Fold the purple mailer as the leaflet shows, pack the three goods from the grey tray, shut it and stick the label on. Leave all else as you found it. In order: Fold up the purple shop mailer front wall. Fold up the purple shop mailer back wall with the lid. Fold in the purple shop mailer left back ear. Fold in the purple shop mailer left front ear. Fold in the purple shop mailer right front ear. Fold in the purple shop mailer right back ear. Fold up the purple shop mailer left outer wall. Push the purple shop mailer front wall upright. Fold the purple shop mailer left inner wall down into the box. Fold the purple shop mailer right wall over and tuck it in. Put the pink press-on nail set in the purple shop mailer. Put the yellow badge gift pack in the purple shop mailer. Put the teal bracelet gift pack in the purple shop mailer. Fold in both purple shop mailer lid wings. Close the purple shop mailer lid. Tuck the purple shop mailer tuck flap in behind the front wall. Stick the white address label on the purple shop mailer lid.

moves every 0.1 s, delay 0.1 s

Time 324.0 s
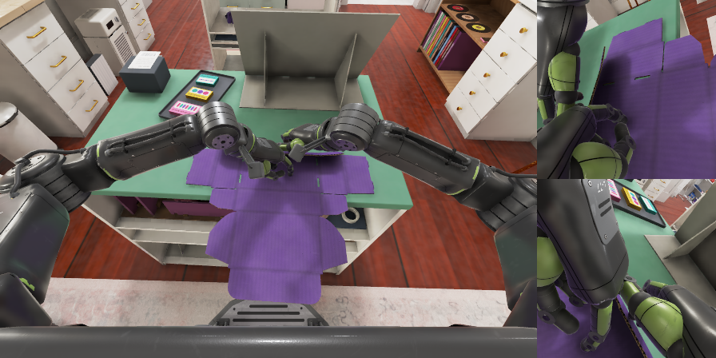C555 R523615348499600502451498587000t564595580i523581604m505584611r487579606l469568591e605582295 L501618336493600495415491447000t533422594i529389620m506460564r491462559l479463555e414579303 E500555

R503499511500500500500e499493504 L499511496
R505491522502499501500e499489506 L499511494498501505500
R512487522504496503500i500499501 Li501498500
R518487513505491504500 L500508496i502502502
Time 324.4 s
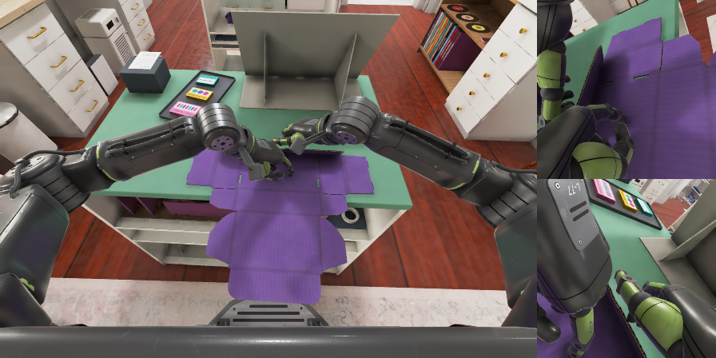C555 R524613353498600503450497587000t564595580i523577604m505584611r487579606l469568591e604580296 L501619336492600495415491447000t533422594i527387619m506460564r491462559l479463555e413579303 E500555

R526487504505487504500i500501500 L500494498497502504500i502503502
R530487498504485503500 L500482500497505503500
R531487494503484503500i500502500 L499483507498510501500i501503501
R530488492503483503500i500502500 L497494512498515498500
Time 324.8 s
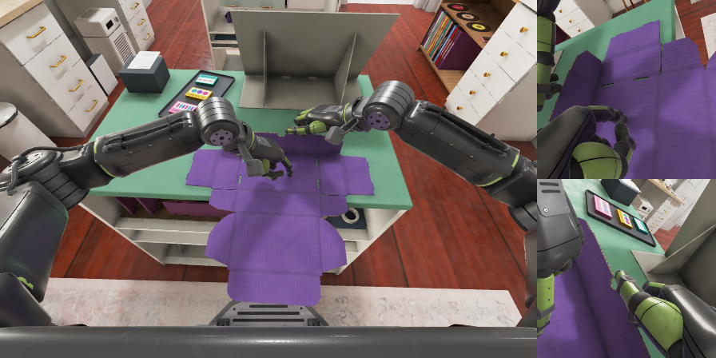C555 R533606356492599509436488576000t564595580i523578605m505584611r487579606l469568591e613576289 L500615335491599493414488450000t533422594i529389621m506460564r491462559l479463555e413577303 E500555

R529493486503484504500i500502500 L495501515498517497500i500501500
R527500477502486505500 L496503515499518496500
R527506468502487505500 L497503515499518495500
R527510463502488505500 L496503514499517495500
